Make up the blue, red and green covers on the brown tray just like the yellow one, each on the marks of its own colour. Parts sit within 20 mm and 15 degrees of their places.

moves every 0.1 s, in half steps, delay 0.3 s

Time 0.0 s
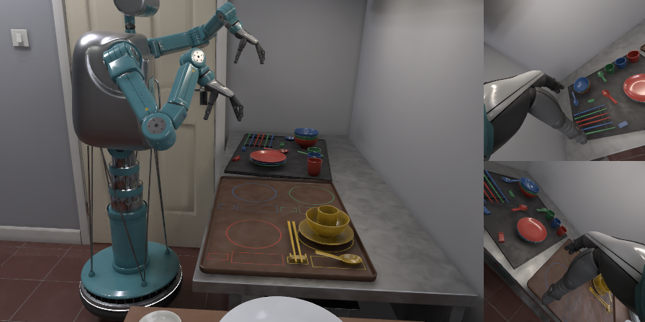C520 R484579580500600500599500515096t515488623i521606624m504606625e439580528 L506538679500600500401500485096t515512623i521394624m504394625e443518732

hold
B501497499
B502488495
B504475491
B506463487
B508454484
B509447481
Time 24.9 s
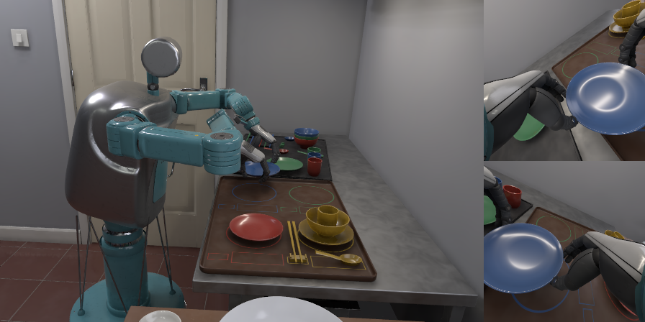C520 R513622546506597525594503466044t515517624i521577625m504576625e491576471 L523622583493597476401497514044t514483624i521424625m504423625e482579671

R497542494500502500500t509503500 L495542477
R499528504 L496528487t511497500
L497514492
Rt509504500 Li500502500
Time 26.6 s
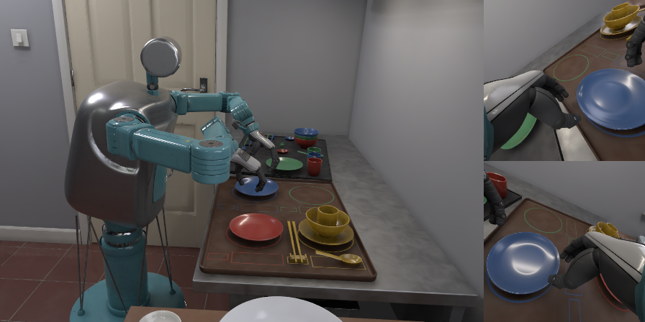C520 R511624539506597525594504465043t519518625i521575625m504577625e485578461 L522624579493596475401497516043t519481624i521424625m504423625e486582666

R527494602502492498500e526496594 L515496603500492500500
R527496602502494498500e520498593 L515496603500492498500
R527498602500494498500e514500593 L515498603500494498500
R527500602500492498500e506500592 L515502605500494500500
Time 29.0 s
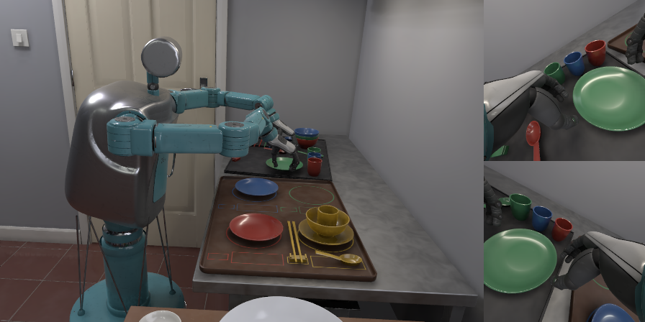C520 R544628591502597526598503480043t515518625i521576625m504576625e496579514 L548628634497597474400497501044t515483624i521424625m504424625e463581687

R500502514 L498500488
R500502514m500501501 L499500490
R498502514m500502501e499494510 L499500490
R498502512i500500501 L499500490
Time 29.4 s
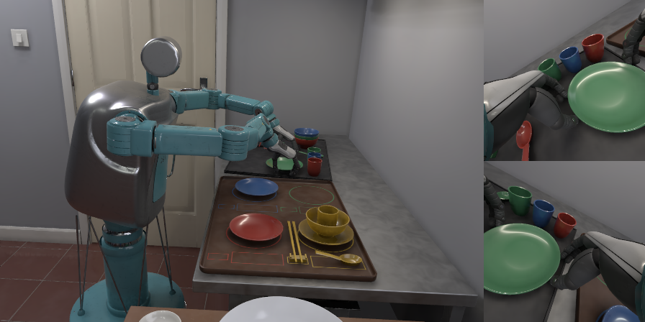C520 R544632592503597526598503479043t515518625i521576625m504575625e496583515 L548633633497597474400497501044t515483624i521424625m504424625e464583686

Ri500500501 Lt503500500
R497502510t504499500 L499498492t504500501i501501501
R497498508m500503502 L499494492i501502501
R497494508t505500500 L499490494t505499501
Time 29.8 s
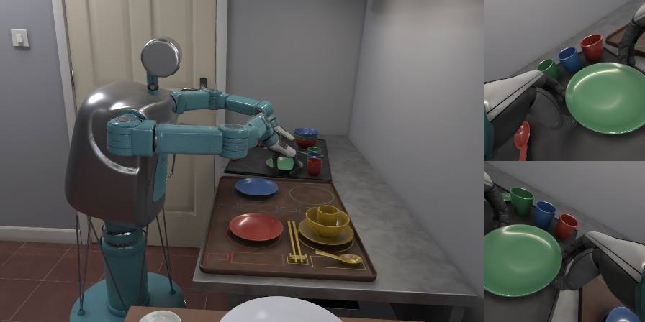C520 R545632594503597525598503479043t512518624i521577625m504575625e496582517 L548633632497597475400497500045t512483624i520423625m504424625e465583686

R497488506t506500500 L499486494t506498501i501503500
R497480506m500499500 L499482494
R497462506t507501500m500499499 L499464492t507498500i501503499
R497446508t508501500i501499499 L499448492t507497500i501504499
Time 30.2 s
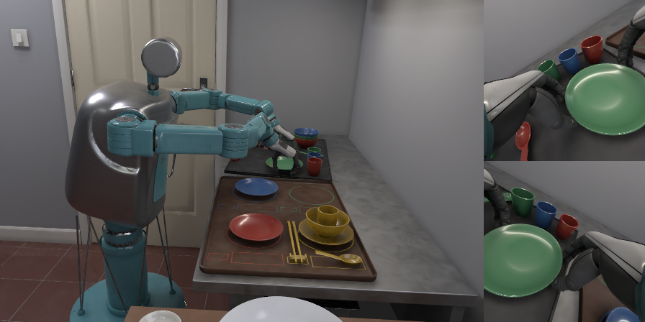C520 R545632594502597525598503479046t512517624i521577626m504578626e496582517 L548632632497597475400497500046t512484625i521422626m504424625e465583686

R497458508m500499499 L499458494
Rt509501500i501498499 Lt507497499
Lt508497499
Rt509501500 L499498492
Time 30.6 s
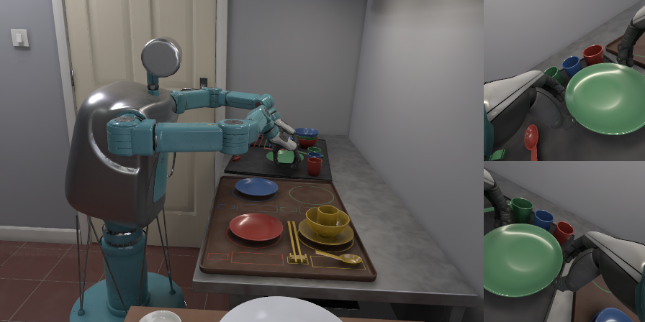C520 R545624594503597526598503479045t512517624i521577625m504577626e496578517 L548624632498597475400498501045t513484625i521423625m504424625e465581686

Lt508497500i501504500
R500484502t510502501i501499501 L500486486t508497500
R503464492 L503466476t509497500
R507450475 L510452457i500505499e529478481
R514450451502502500500t510502500i500498500e506470456 L519454434498502502500
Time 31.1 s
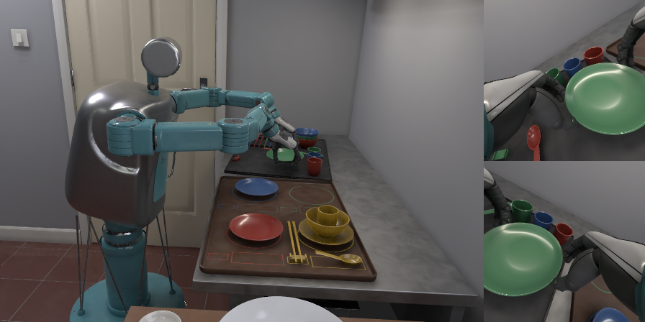C520 R545623594502597525598503480045t513516624i521576625m504576625e496578517 L548623632497597475400497501045t514483624i522423625m504424625e465580686

R521458434e505472444 L525462416
R524468424500502502500t511502500 L526472407t509497500
R524478420i500497499 L527480403500502500500i499504500
R526484421 L527486401
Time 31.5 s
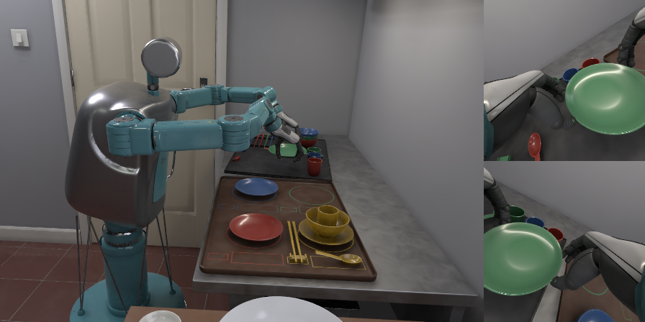C520 R547615587503597526598503479045t514517625i522577626m504576625e497574510 L551615625497597475400497501044t514483624i522424625m504424625e470577682

R527490419i499497499 L527490401498502500500t509496500
R525492418500502500500e492496438 L527494403498502500500i500503500
R525494418e490496440 L527498403498502500500t508497501i501502500
R527496419500502500500i500498500e487500444 L527500401
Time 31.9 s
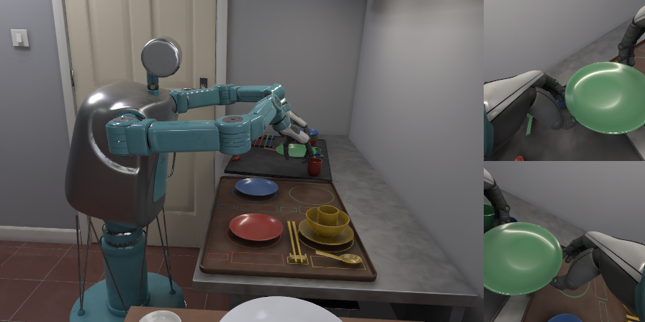C520 R552611569502597525598504478044t515517625i522576625m504576625e497572496 L557611607496597475400496502043t515483624i521425625m504424625e482575671

R526508421500502502500e486508450 L527510403498502500500
R524522424t509503499e486514454 L526524407t507500500i501501500
R520542436502502500500t508503499i501498500e487522458 L522546420498502502500t506500500
R516560454500502500500 L516562436
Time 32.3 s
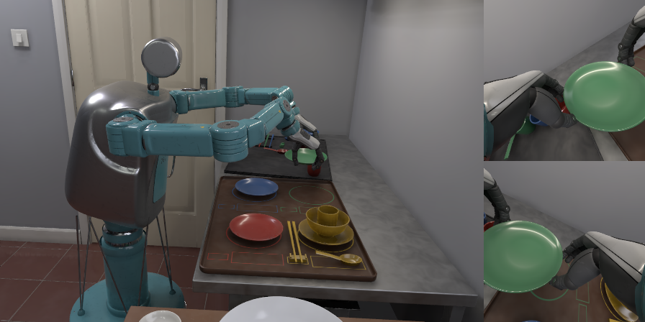C520 R558610550502597524597504477044t516517625i520576625m504576625e495572482 L563611588495596474400496503041t516481625i521425625m504424625e492574656

R510570473500502500500 L510572455i500501500
R503566490t507502500 L504568472t505500499e503528478
R500556502 L498558484t504501499
R499542506 L497546490
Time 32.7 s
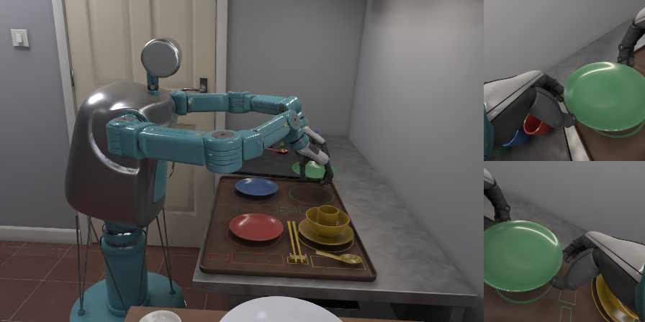C520 R563619535501597524597505476044t516517624i521576625m504576625e492577473 L568620573494596473400495504042t517481625i521425625m504424625e497578642

R499526508t506502500 L497530492i501500500
R499510508 L497514492t503501500
L497502492500502500500
Rt505502500
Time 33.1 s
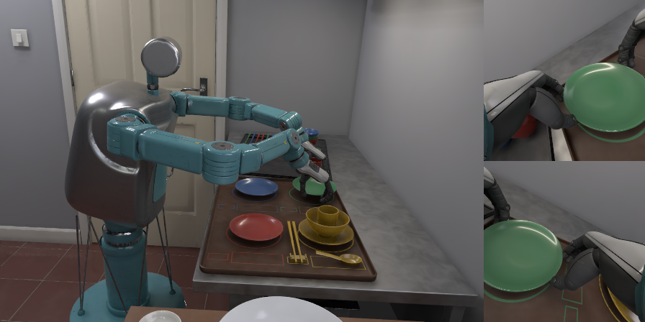C520 R563632533501597524597505476044t517517624i521576625m504576625e491583471 L569632571494596473400495504043t517482624i521425625m504424625e497584639

hold
Rt504500500i501500500m500502500 L497498494t502502501i500499500m500497500
R500496502 L498498498t502503501
R498496498i500501500 L499498504i500498500m500497500
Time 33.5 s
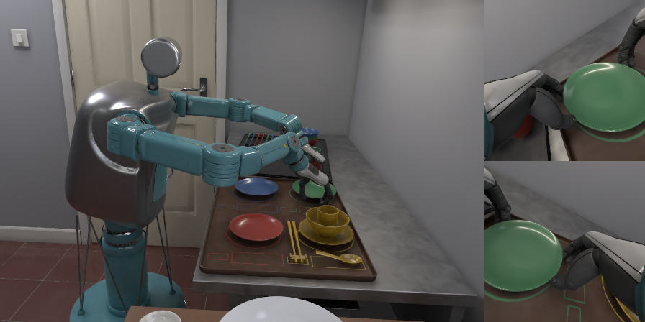C520 R563633533501597524597505475044t517517624i521576625m504576625e491584471 L569634571494596473400495505044t517483624i521423625m504424625e497585639

R497496492t503500500 L501498510t501502500i501499500m500499500
R497492490i500501500 L500494512
R499472494t499499500i500501500 L501472508t499500500
R502446502502500500500t496500500i499500500 L500446502498500500500t498497500i500502500m500502500
R504424517506500499500t496504500i500497500m500498500 L499422506494498499500t498495499i499503500m500501500
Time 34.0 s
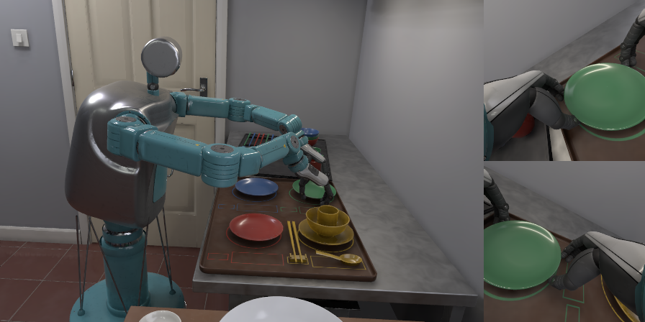C520 R563633532501597524597505476046t520516624i521577625m504578625e490584470 L569634572494596473400495505049t518486625i521422625m504421625e497585640

R506414535510498497500t496501500i500499500e508462515 L500414516492498501500t499490498i499506499m500503499e495460522
R509422556513498496500t498504500i500497500e514464530 L504420535490498501500t499499500i500501500m500501500e492464531
R513434574513498496500t499499500i500501500e518472547 L506434549490498501500e487476541
R515454587512498498500e520484561 L510450564488498498500e484488546
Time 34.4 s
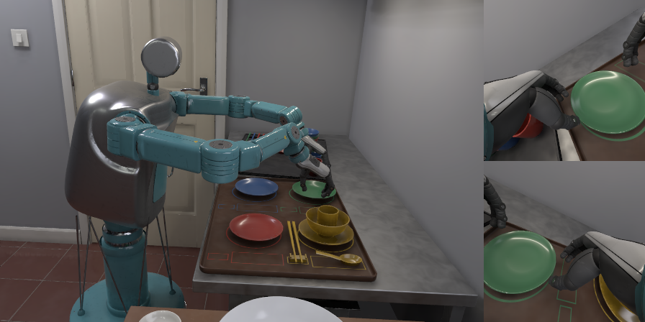C520 R563623533502596527597505476045t517517624i521577625m504578625e490580470 L569624573494596471400495505046t516484625i521423625m504422625e497581642

R516466593510498497500i500501500e519488569 L511464572490498499500i500499500
R516478595508498497500e518492577 L512476580494498499500
R517486591504498497500e514492580 L512486582496498501500
R514494578502498498500 L510494576
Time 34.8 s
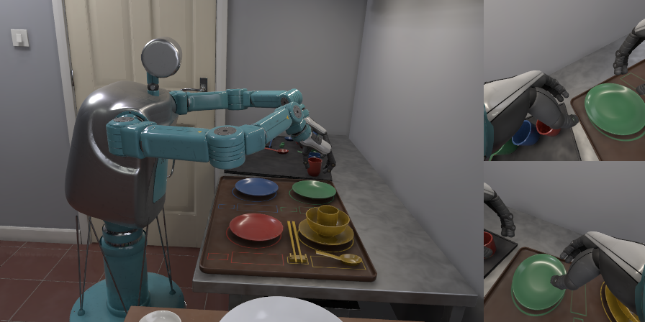C520 R566609548504594535597504478043t515518624i521576625m504576625e494574479 L570609582495593464400496504044t515482625i521424625m504423625e494575650

R510496562 L508498562500498500500
R506498533 L506500535
R503500510
hold
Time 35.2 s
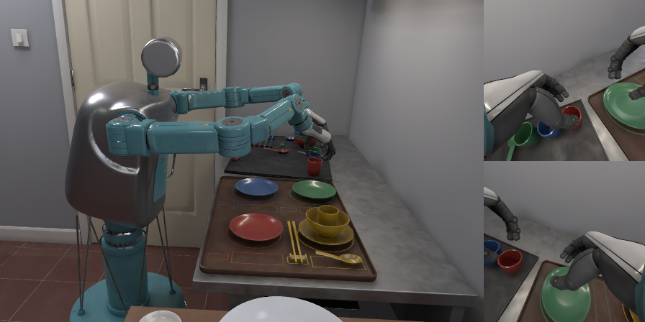C520 R569605567504592539598504480044t515518624i521576625m504576625e497572496 L572605599495592460400496502044t515483625i521424625m504423625e490575658

hold
hold
B502503504
B509511514
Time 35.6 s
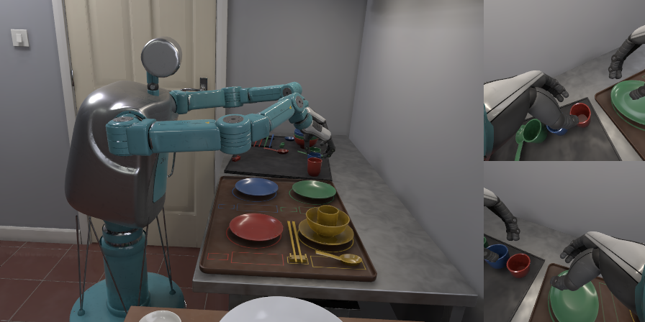C520 R570605571504592539598504480044t515518624i521576625m504576625e497572501 L573605603496592461400496502044t515483625i521424625m504423625e489575660

B518521529
L503504507 B527531542
B533539552
B536544558
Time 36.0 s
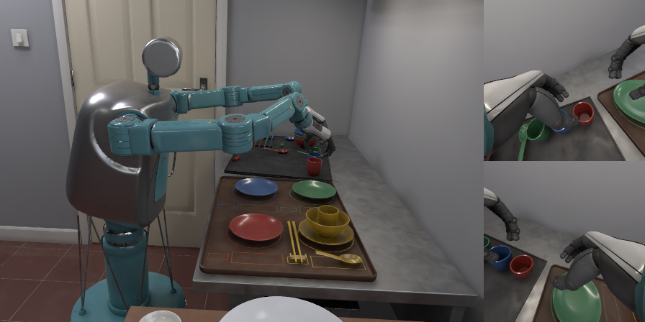C520 R571605575504592540598504481044t515518624i521576625m504576625e500572504 L573605608497592461400496500044t515483625i521424625m504423625e489575664

B536545559
B534542556
B530537550
B524529539
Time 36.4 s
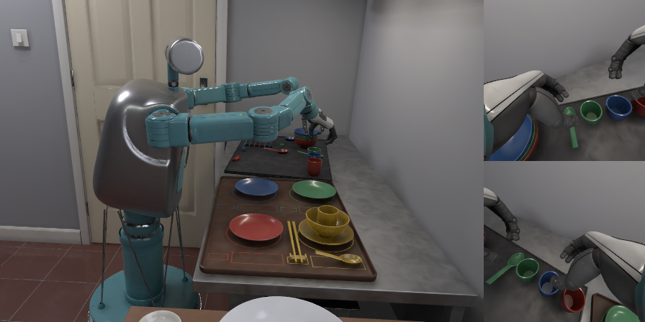C520 R581605620498592539600504497044t515518624i521576625m504576625e521572538 L578605652502592461401496484044t515483625i521424625m504423625e486575694

B516518525
B506507511
hold
hold
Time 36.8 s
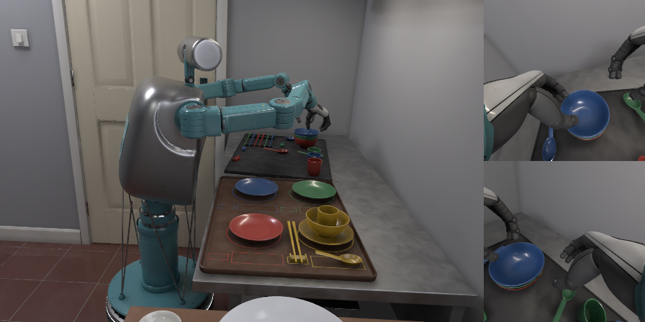C520 R583605666492592538599504512044t515518624i521576625m504576625e537572575 L576606697509592461405496469044t515483625i521424625m504423625e478575724

hold
hold
hold
hold
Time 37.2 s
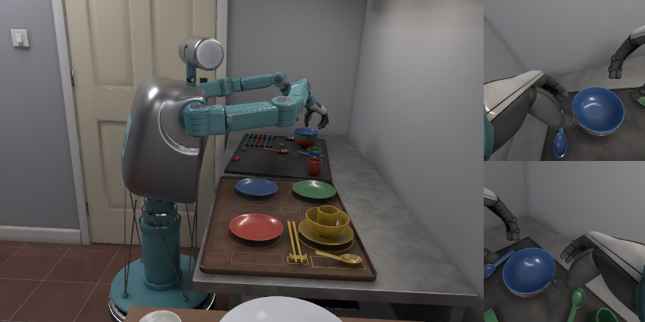C520 R582605670491592538599504514044t515518624i521576625m504576625e538572579 L574605702509592462405496468044t515483625i521424625m504423625e477575727

R498528499 L499526506
R499554497 L499552511
R499560497 L498560508
R501546498 L499548502
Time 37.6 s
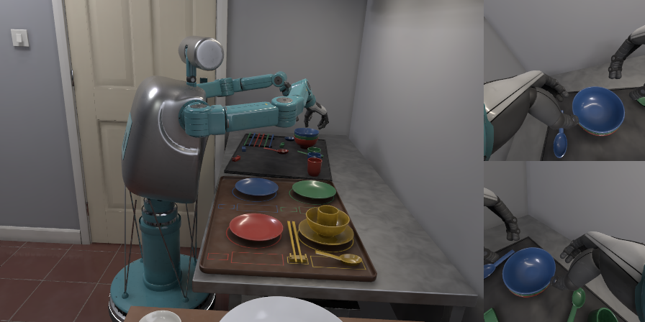C520 R582605670491592538599504514044t515518624i521576625m504576625e538572579 L575606702509592462405496468044t515483625i521424625m504423625e477575727

R498528504 L500526496502500501500
R497510510 L503508490
R497502514 L503502486
R498500513 L502500487
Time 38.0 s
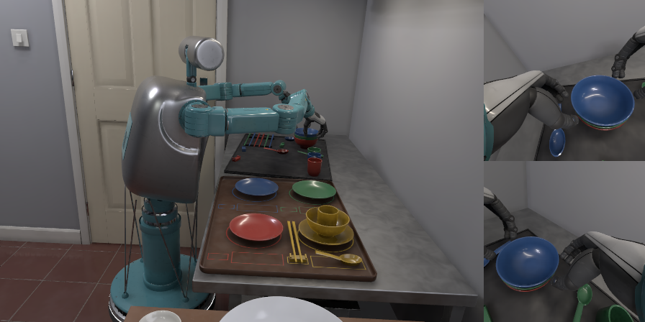C520 R582617670491592538599504514044t515518624i521576625m504576625e539578578 L574617703509592462405496468044t515483625i521424625m504423625e475581728

R497500510 L503500490
R497498510 L503500490
Rt503500500
hold
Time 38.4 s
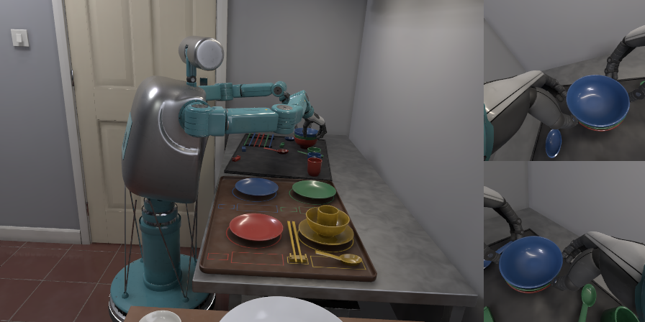C520 R582617672491592538599504514044t513517624i521576625m504576625e538579580 L575617701509592462406496468044t514483625i521423625m504423625e476581727

Rt505501501 Lt503499500
Rt504502500 Lt502498500
Rt503502500
L501496494
R497494505t503501500 L501494494
R497488505 L501488494
R495484504 L501484494
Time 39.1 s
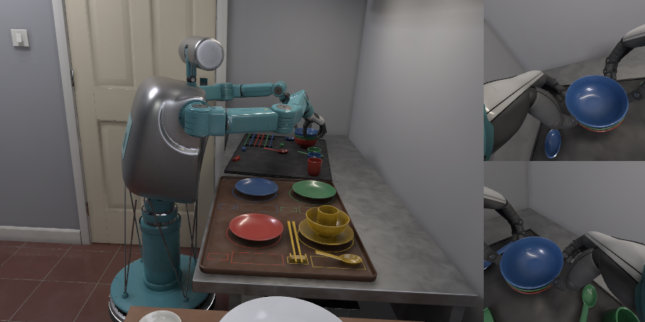C520 R582617673491592538599504514044t512517624i521577625m504576625e538579581 L575617701509592463406496467045t513483624i521422625m504423625e477581727

R495472504 L501472494
R498450504 L501450494
R498432504e495458509 L501432494e507464495
R495426504 L501426494e506460492
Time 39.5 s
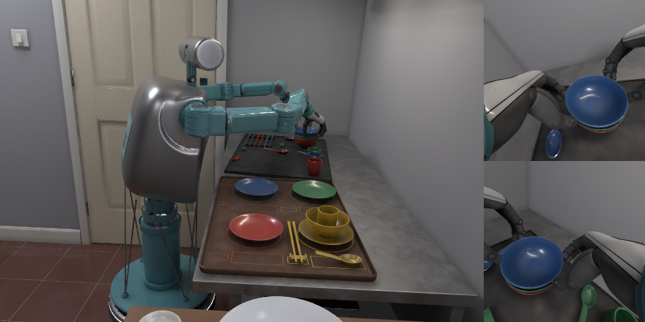C520 R582616673491592538599504514044t512517624i521577625m504576625e538578581 L575616701509592463406496467045t513482624i521422625m504423625e477580727

R495442504 L501442494
R497472505 L501472494
R497492505 L501492494
hold
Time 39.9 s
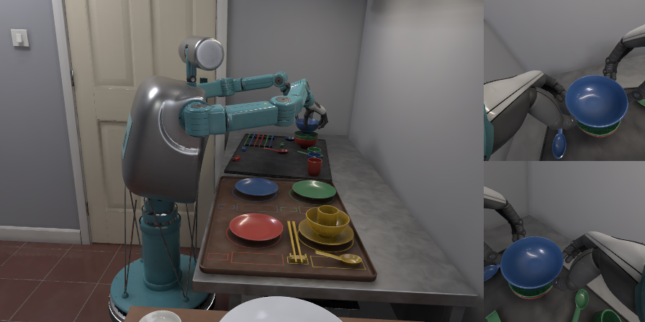C520 R582604673491592538599504514044t512517624i521577625m504576625e537571582 L575604701509592463406496467045t513482624i521422625m504423625e478574726

hold
B498500499
B490502491
B476506477
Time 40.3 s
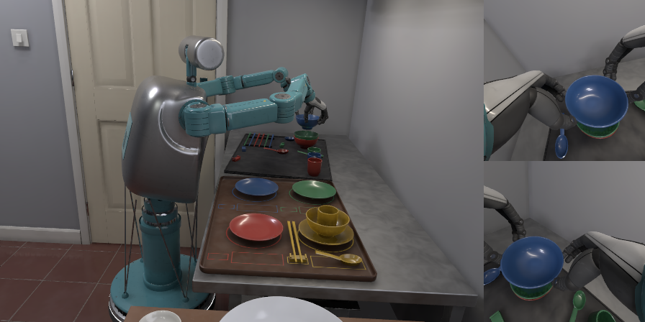C520 R582600673491592538599504514044t512517624i521577625m504576625e537569583 L575600701509592463406496467045t512482624i521422625m504423625e478573725

B463511464
B455513457
R496496505 B455513458
B463511465
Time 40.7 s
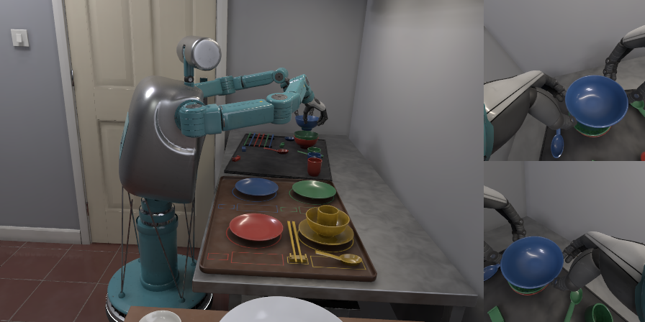C520 R580601667492592538599504511044t512517624i521577625m504576625e531569579 L574601695507592462405495470045t512482624i521422625m504423625e477573723

B478507478
hold
hold
hold
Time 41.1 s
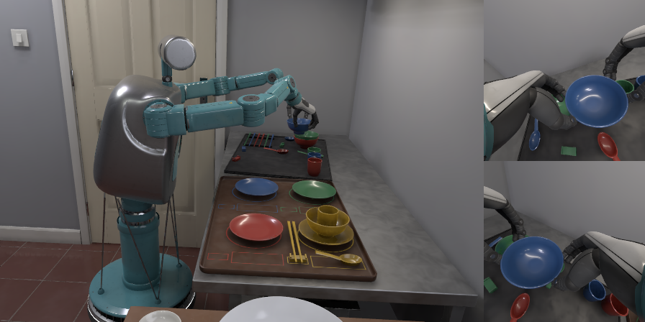C520 R566600646497592539600504498044t512517624i521577625m504576625e507569564 L563600675503592462402496482045t512482624i521422625m504423625e472572714

hold
hold
hold
R487498481 L490498472
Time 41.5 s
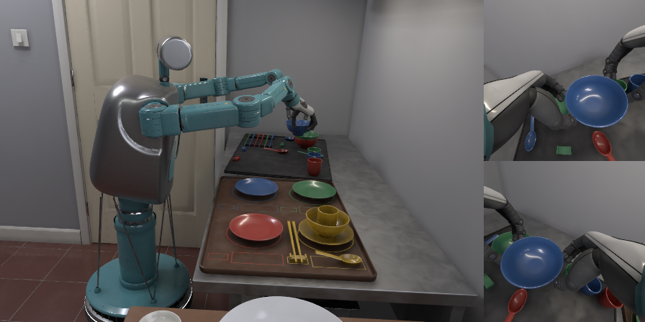C520 R565601644498592539600504497044t512517624i521577625m504576625e505569563 L563600673502592462401496484045t512482624i521422625m504423625e472573714

R476498457 L478498445
R467498433502498501500 L468496423
R463498423 L462498413498500499500
R461498418499498502500 L460500408
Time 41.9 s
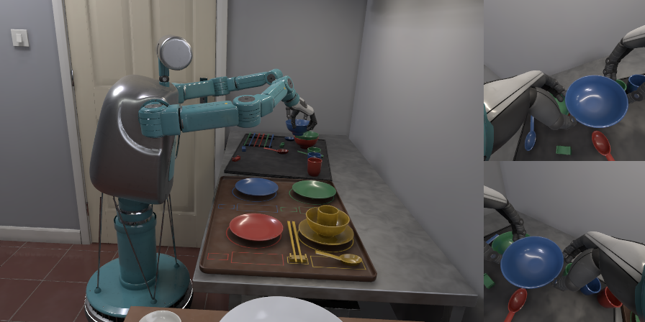C520 R564600643498592539600504497044t512517624i521577625m504576625e506569561 L562600672502592462401496484045t512482624i521422625m504423625e472573714

R459498416e490500405 L458500405
R457498415e484498405 L458498405500500500500
R457498415 L457496405
R459500416499496502500 L457498405e521484467
